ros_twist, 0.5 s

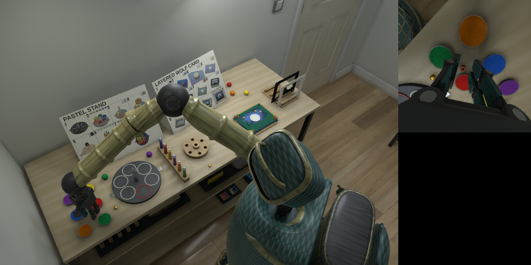R 756 193 45, -1 0 -100, 99 17 -1, 29. Base. Camera 73 503 1257, 31 -57 -76, -88 -47 0

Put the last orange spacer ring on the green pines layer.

twist: {linear: {x: -0.002, y: 0.004, z: -0.012}, angular: {x: 0.00, y: 0.00, z: 0.00}}
gripper: {position: 0.022}
cmd_vel: {linear: {x: 0.000, y: 0.000}, angular: {z: 0.000}}
